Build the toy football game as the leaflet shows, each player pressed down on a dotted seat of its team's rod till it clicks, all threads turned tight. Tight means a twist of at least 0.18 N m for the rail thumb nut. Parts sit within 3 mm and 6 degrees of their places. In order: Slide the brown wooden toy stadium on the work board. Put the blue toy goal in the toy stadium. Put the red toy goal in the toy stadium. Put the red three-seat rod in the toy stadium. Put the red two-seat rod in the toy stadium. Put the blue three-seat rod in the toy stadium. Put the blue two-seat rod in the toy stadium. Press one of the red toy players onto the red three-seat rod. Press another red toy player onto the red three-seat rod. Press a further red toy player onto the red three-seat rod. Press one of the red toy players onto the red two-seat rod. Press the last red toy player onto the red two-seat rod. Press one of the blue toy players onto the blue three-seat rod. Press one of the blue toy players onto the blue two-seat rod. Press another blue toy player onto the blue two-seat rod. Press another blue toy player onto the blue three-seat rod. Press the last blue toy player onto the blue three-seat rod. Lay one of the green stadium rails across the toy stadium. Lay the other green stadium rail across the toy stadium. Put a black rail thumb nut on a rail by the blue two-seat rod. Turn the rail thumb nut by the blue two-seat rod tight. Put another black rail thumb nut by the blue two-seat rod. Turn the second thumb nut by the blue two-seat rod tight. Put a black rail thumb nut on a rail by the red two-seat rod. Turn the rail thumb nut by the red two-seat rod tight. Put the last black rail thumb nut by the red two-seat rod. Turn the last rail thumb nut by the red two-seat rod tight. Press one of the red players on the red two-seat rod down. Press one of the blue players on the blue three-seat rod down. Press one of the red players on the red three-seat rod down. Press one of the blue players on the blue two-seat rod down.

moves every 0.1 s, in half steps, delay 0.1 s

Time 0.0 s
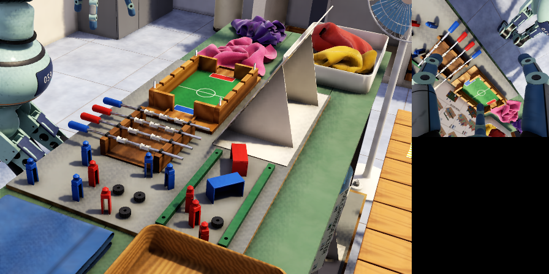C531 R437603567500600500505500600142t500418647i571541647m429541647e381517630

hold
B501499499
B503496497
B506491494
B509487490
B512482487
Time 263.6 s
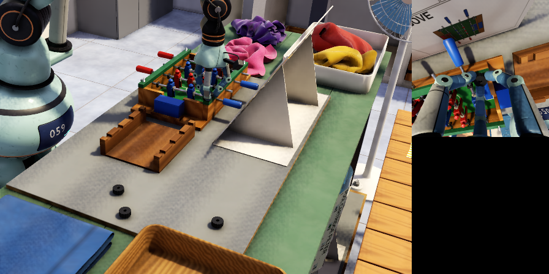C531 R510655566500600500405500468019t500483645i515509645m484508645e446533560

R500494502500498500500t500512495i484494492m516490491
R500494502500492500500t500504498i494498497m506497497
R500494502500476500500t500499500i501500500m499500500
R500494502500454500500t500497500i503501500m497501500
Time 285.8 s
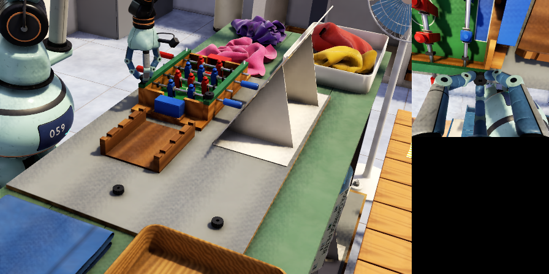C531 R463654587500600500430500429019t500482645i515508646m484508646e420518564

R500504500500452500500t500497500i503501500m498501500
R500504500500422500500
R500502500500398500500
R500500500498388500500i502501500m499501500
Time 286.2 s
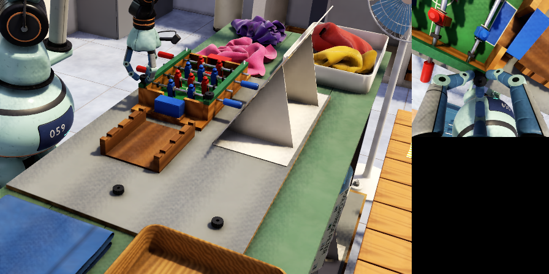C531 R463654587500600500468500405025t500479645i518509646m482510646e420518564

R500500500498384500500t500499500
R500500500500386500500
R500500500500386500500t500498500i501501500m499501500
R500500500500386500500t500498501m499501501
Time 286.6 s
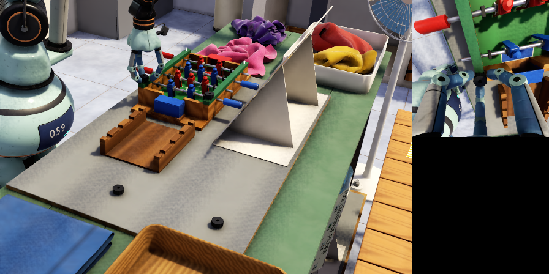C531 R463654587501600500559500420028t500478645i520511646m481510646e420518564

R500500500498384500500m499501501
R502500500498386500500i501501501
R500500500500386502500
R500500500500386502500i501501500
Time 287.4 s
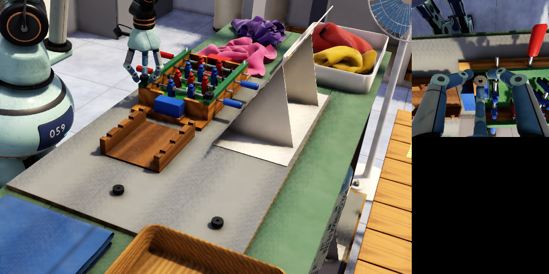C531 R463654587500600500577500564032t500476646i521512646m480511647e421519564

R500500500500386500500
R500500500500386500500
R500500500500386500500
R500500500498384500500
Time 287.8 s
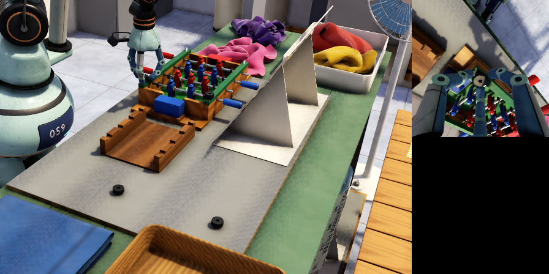C531 R463654587500600500503500600032t500476646i521512646m480511647e421518564

R500500500498384500500
R500500500500386500500
R500500500500384500500
R500500500500386500500
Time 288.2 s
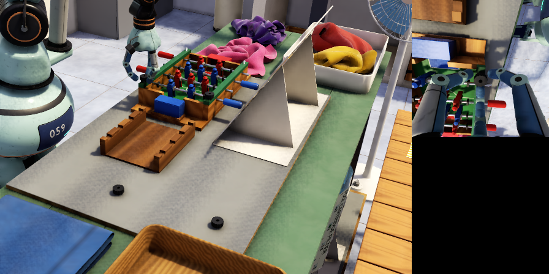C531 R463654587500600500426500567032t500476646i521512646m480511647e421519565

R500500500498384500500
R500500500498384500500
R500500500500394500500
R500500500500434500500
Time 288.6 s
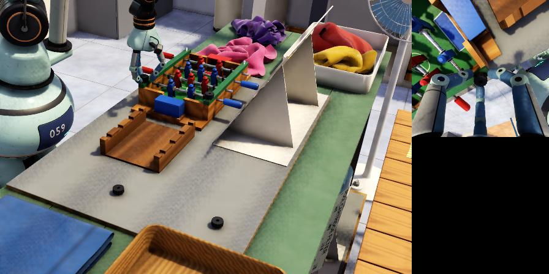C531 R463654587500600499401500487032t500476646i521512646m480511647e421519565

R500500500500476500500
hold
hold
R500500498502502500500t500505500i496498500m505498500
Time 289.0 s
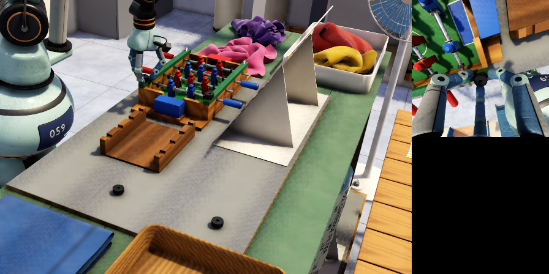C531 R463654587500600500405500468032t500476646i521512646m480511647e421519565

R500502498502504500500
R500502500500506500500t500505500m505497500
R500500500500510500500t500501500m501499499
R500500500500528500500t500504498i495497497m507496496
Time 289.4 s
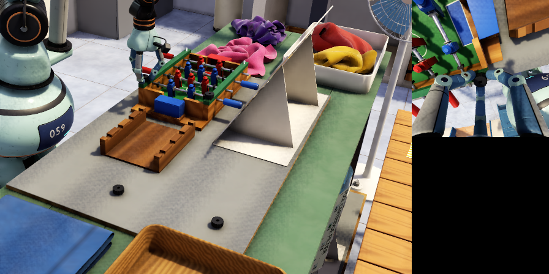C531 R463655587500600500404500471023t500481647i518510646m483510647e421519565

R500500500500552500500t500508496i489494494m512493493
R500500500500580500500t500506497i492496496m509493495
R500500500500602500500t500508496i490495495m511491494
R500498500502612500500t500511495i486493493m514489492
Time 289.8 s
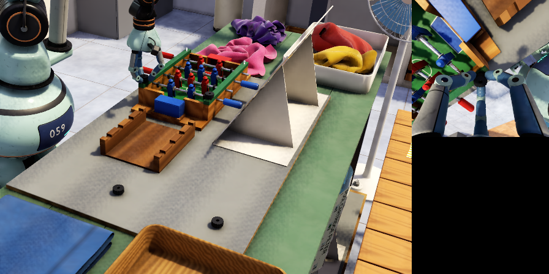C531 R463655587500600500402500518021t500482646i516509645m485510646e421519565

R502498500502614500500t500513493i483491490m517487489
R502498500500614500500t500515492i481490489m519486487
R502498500500612500500t500517491i479488487m521484485
R500498500502614500500t500518491i478488486m522483485
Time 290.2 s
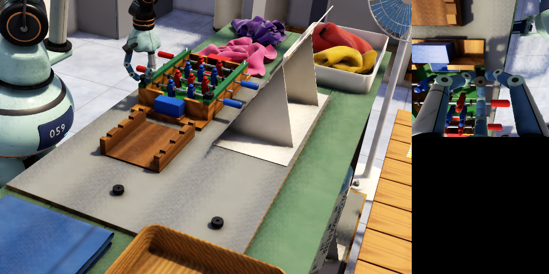C531 R463655587501600500448500586019t500483645i516509645m486510646e421519564

R500498500502614502500m521483485
R500498500500614502500
R500498500500614500500t500517491i479489487m520484486
R500498500502616500500
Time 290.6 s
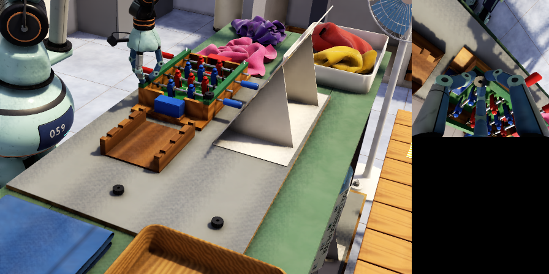C531 R463655587500600500531500595019t500483645i515508645m486510646e421519565

R500498498502614500500
R500498500500614502500i480490488m519484486
R500498500500612502500
R500498500502614500500
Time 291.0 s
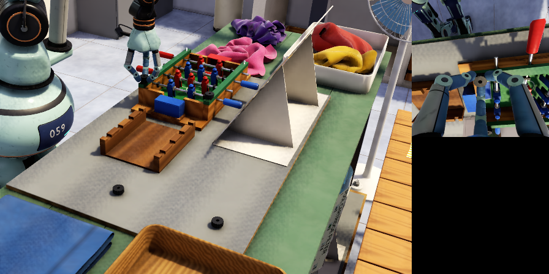C531 R463655587500600500592500540019t500483645i515509645m486509646e421519565

R500498500502616500500
R500498500500614500500
R500498500500614500500t500517491i481489489m518484487
R500498500502614500500
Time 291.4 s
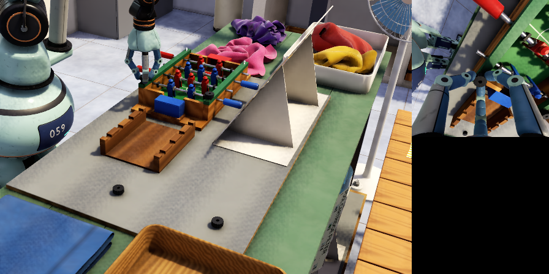C531 R463655587500600500590500456019t500483645i515509645m486509646e421519565

R500498500502614500500
R500498500500612500500t500516492
R500498500500614500500i482490489
R500498500500616500500m518485488
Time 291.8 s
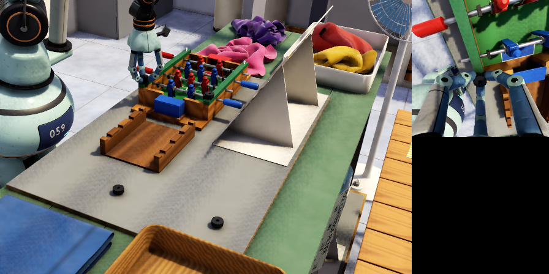C531 R463655587500600500527500404019t500482646i515509645m485509646e421519565

R500498500500614500500i483490490
R500498502502612500500
R500498500502606500500
R502498500500568500500t500515492m517485488
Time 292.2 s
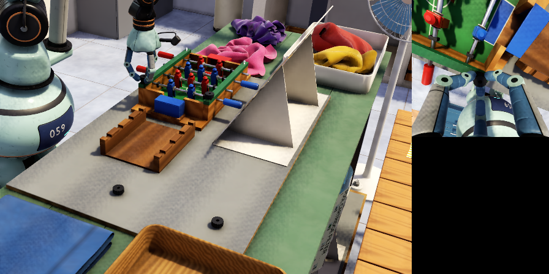C531 R463655587500600501445501416019t500482646i515509645m485509646e421519564

hold
R502498500500504500500i484490490
hold
Rm517485488
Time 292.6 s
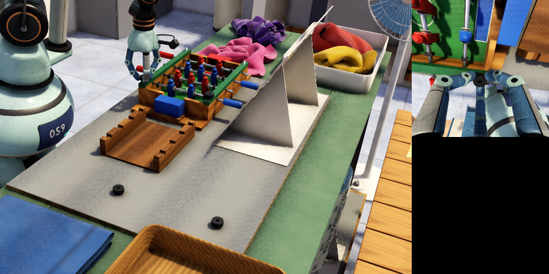C531 R463655587500600501429501429019t500482646i515509645m485509646e421519564

Rt500512494i488492493m513489492
R502498502500496500500t500504498i496497498m504496498
R502498502500490500500t500499500i501500500m499500500
R500498500500474500500t500497500i502501500m498501500
R500498500500452500500t500496500i502501500m498501500
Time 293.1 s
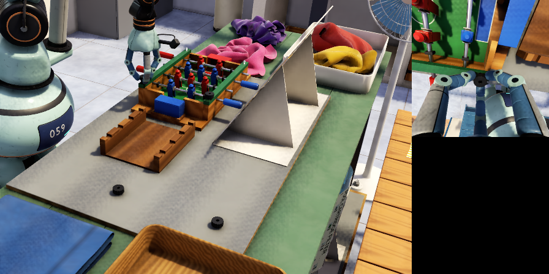C531 R463655587500600501433501426022t500481646i516510646m483510647e421519565

R500498500500422498500
R500500500498398498500t500499500
R500500500498386500500
R500500500500386500500
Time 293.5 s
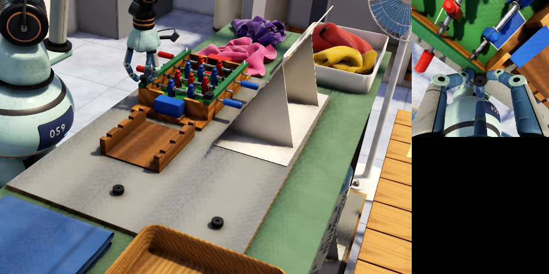C531 R463654587501600500489500401027t500478646i518511646m482511647e420518564

R500500500500386500500t500499500i501500500m498501500
R500500500500386500500i502501501
R500500500500386500500t500498501
R500500500498386500500i502501501
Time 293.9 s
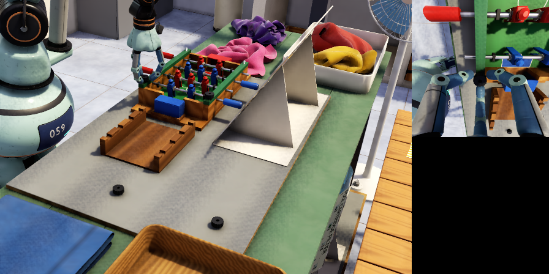C531 R463654587500600501568500427029t500477646i519511646m480511647e421519564

R500500500498386498500
R500500500500386500500
R500500500500384500500i501500500
R500500500500384500500
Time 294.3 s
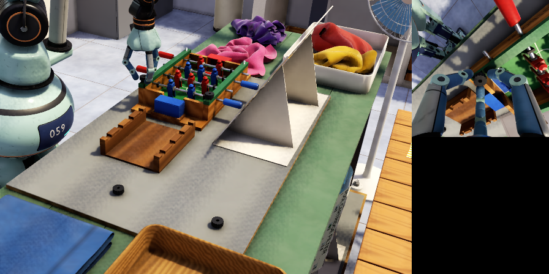C531 R463654587500600500600500504031t500476647i520512647m480512647e421518564

R500500500500384500500
R500500500498386500500
R500500500498386498500
R500500500500384498500
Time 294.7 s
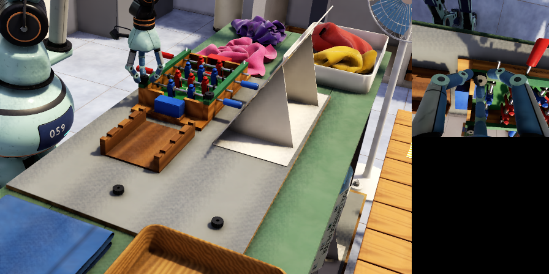C531 R463654587500600500563500578031t500476647i521512647m480512647e421519564

R500500500500384500500
R500500500498384500500
R500500500498384500500
R500500500500386500500
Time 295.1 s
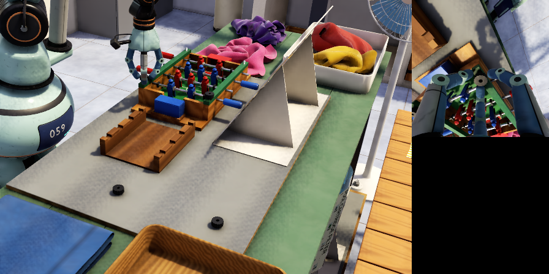C531 R463654587500600500481500598031t500476647i521512647m480512647e421519564

R500500500500386498500
R500500500500386498500
R500500500498386500500
R500500500498386500500
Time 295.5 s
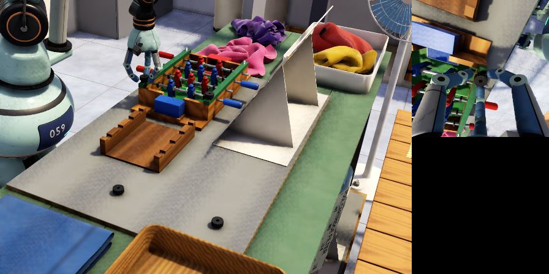C531 R463654587500600501414500550031t500476647i521512647m480512647e421518564

R500500500500384498500
R500500500500392498500
R500500500500432500500
R500500500
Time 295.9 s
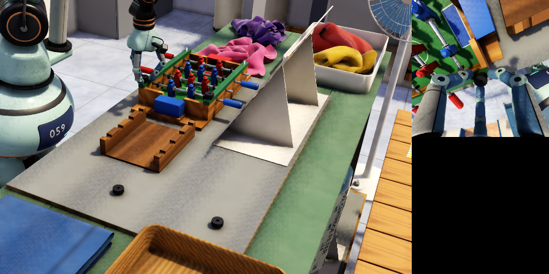C531 R463654587501600501404501473031t500476647i521512647m480512647e421518564

R500500500500496500500
hold
Rt500505500i495498500m504498500
R500500500500502500500
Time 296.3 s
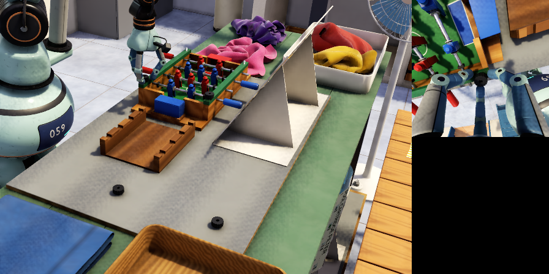C531 R463654587500600501405500469031t500476647i521512647m480512647e421519564

R500500500500504500500t500505500i495497500m504497500
R500500500500506500500t500503499i496497498m504498498
R500500500500510500500t500508497i490494495m510494495
R500500500500528500500t500511494i486492492m514492492
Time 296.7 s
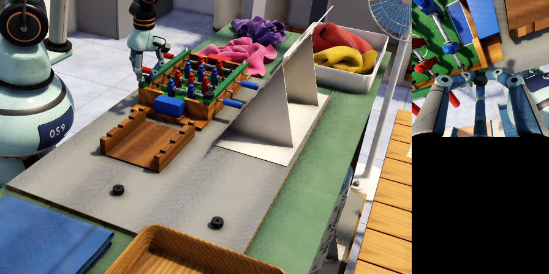C531 R463654587500600501404500472022t500481647i517509647m484510646e421519564

R500500500500552500500t500509496i487493494m512493494
R500500500500580500500i488495494m511493494
R500498500500602500500i487495494
R500498500500612500500t500509496i486495493m512492494
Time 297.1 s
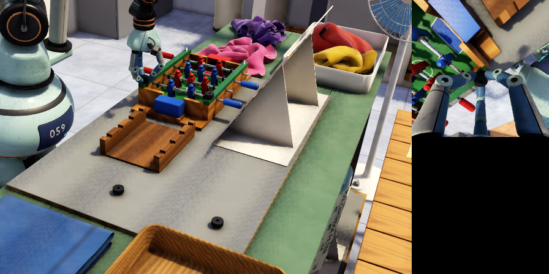C531 R463655587501600500402501518020t500483646i516508646m485510646e421519564

R500500500502614500500t500510495i484494492m513491492
R500500500502614502500t500512494i483493491m515490491
R500498500502614502500
R500498502500614500500i482493490m516489491
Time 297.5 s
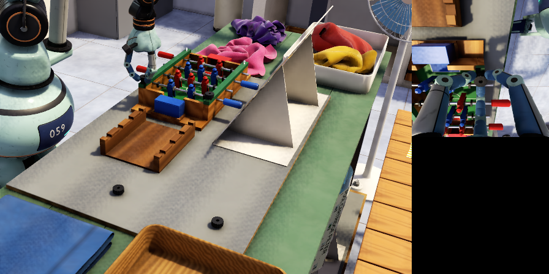C531 R463655587500600501459499591019t500483646i516508646m485509646e421519564

R500498502500614500500t500512494
R502498500502614500500
R502498500502614500500t500513494
R502498500500614500500
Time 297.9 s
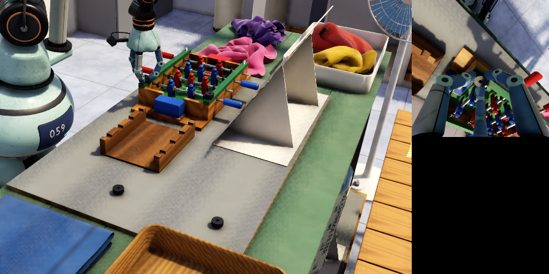C531 R463655587501600501532499595019t500483646i516508646m485509646e421519564

R502498500500614502500
R502498500502614500500
R502498500502616500500
R502498500502614500500
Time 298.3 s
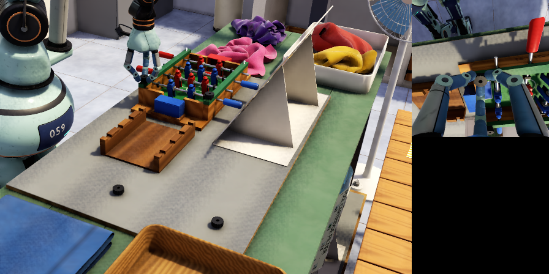C531 R463655587501600500593499537019t500483646i516508646m485509646e421519565

R502498500502614500500
R502498500500614500500t500512494i482495491m515490491
R502498500500614500500
R502498498502614500500
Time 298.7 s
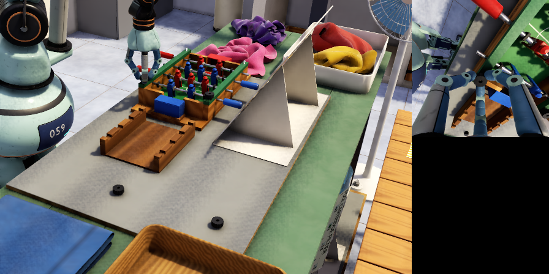C531 R463655587500600500589500454019t500483646i515508646m485509646e421519565

R502498498502612500500
R500498498500616500500
R500498498500614500500
R500498500502614500500
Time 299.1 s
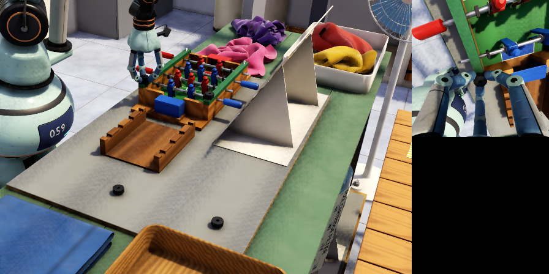C531 R463655587500600500523500403019t500482646i515508646m484508646e421519565

R500498500502614500500
R500498498500614500500
R500498500500606502500t500513494i483493491m517490490
R500498500500566500500
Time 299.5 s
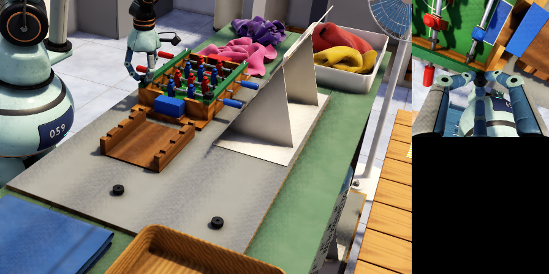C531 R463655587501600500443501418019t500483646i515509646m484508646e421519564

R500498500500524500500
Rt500510495i486495493m514492492
Rt500508497i488497495m512493494
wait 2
Rt500508496m511493494
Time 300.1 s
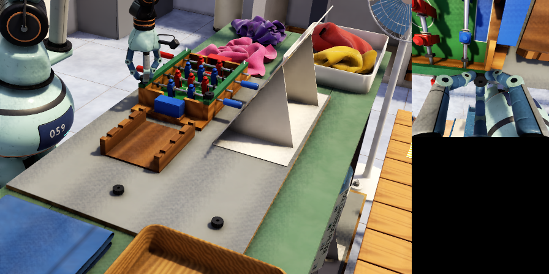C531 R463655587500600500428501431020t500483646i515509646m484509646e421519565

R498496500t500507496i489497495
Rm510494495
Rt500506497i490497495
Rt500507497i489497495
Rt500508496i488496494m512493494
Rt500504498i494498497m506497497
R500498500500498500500t500500499i499500500m500500501
R500498500500484500500t500498500i502501500m498501500
R500498500500464500500t500496500i503502500m497502500
R500498500500438500500
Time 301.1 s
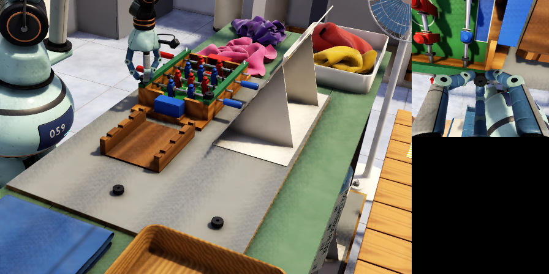C531 R463654587500600500431500427023t500481646i517510647m483509647e421519564

R500498500500408498500
R500500500500392498500i502501500m498501500
R500500500498384500500t500499500i502501500
R500500500498384500500m499501500
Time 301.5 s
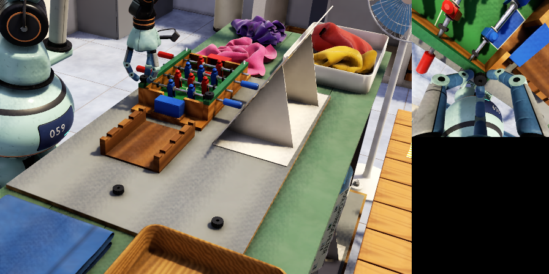C531 R463654587501600501487501401029t500478646i519511646m480511646e420518564

R500500500500386500500t500499501
R500500500500386500500
R500500500500384500500
R500500500500386500500
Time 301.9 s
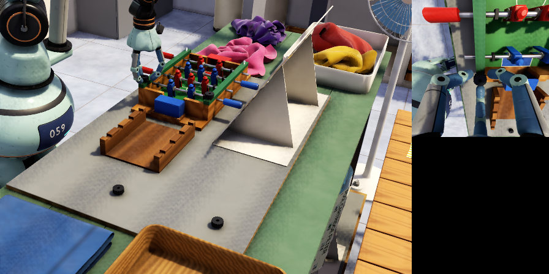C531 R463654587500600500567500426032t500476647i520512646m479512647e420518564

R500500500500386500500
R500500500500386498500
R500500500498384498500
R500500500498384500500
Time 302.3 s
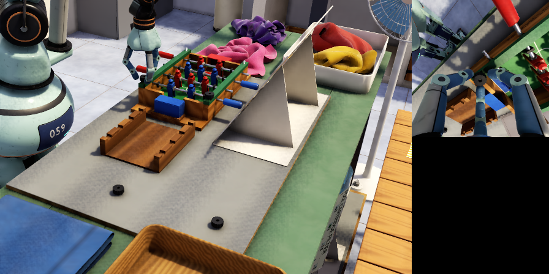C531 R463654587500600501600500502032t500476647i520512646m479512647e420518564

R500500500498386500500
R500500500500386500500
R500500500500384500500
R500500500498384500500
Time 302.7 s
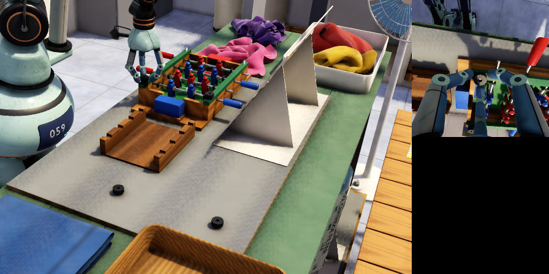C531 R463654587500600501563499577032t500476647i520512646m479512647e420518564

R500500500498384498500
R500500500500384500500
R500500498500386500500
R500500500500386500500
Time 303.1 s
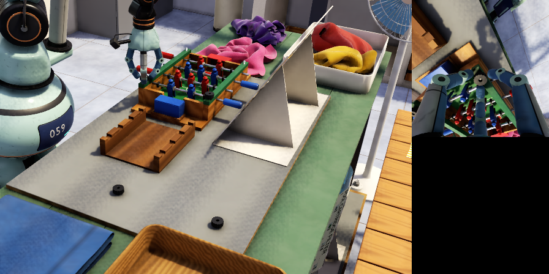C531 R463654587500600501472499596032t500476647i520512646m479512647e420518564

R500500500498386498500
R500500500498386498500
R500500500500386500500
R500500500500384500500
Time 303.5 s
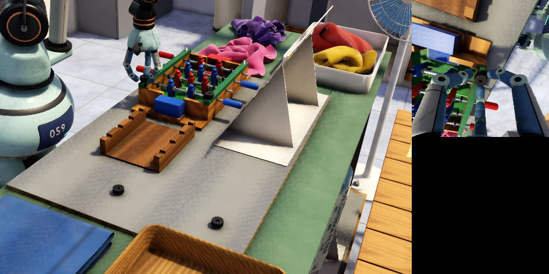C531 R463654587501600500414500551032t500476647i520512646m479512647e420518564

R500500500500386498500
R500500500498410498500
R500500500498456500500
R500500500500488500500
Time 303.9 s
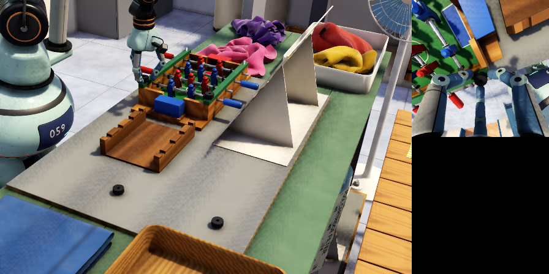C531 R463654587501600500403501474032t500476647i520512646m479512647e420518564

hold
hold
hold
hold
hold
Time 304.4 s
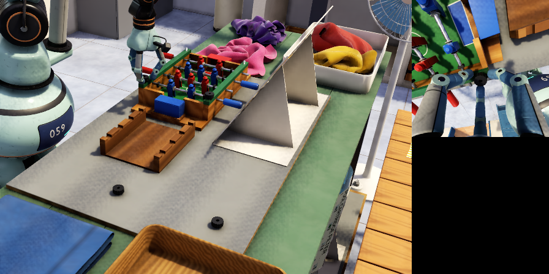C531 R463654587501600500405501469032t500476647i520512646m479512647e420518564

R500502500
hold
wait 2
R500500500500502500500t500506500i496497500m504498500
hold
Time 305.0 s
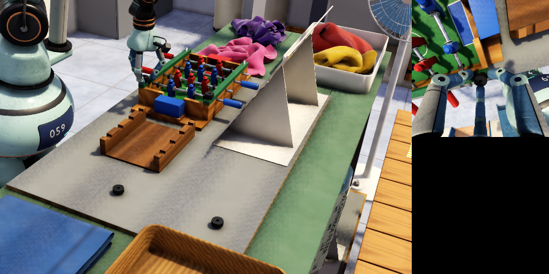C531 R463654587501600500405501469031t500477647i520512646m480512647e421518564

R500500500500504500500m504498500
R500500500500510500500t500503499i497499499m503498499
R500500500500530500500t500507497i492496496m508495496
R500500500500552500500t500510495i488494494m512492494
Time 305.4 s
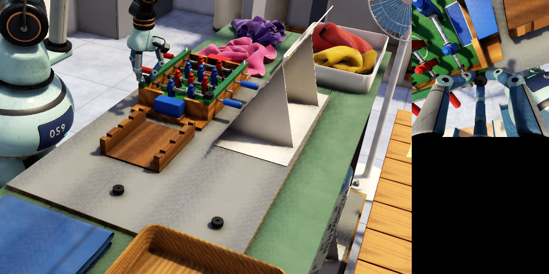C531 R463654587501600500402501480022t500482647i516509646m483510646e421518564

R500500500500580502500t500509496i490494495m511493495
R500500500502602502500t500508496m509494495
R500498500502614500500i489495495m510493495
R500498500500614500500t500509496i488494494m511492494
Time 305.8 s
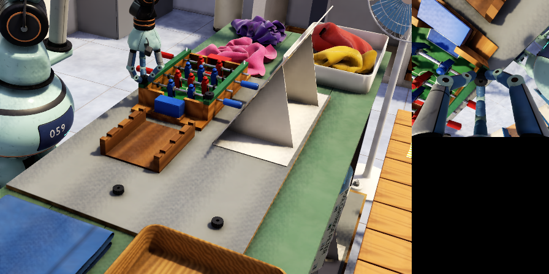C531 R463655587500600501412500548020t500483646i516508646m484510646e421519564

R500500500500614500500t500511495i486493493m512491493
R500500500500614500500t500512494i485493492m513491492
R500498500502616500500
R500498500502616502500
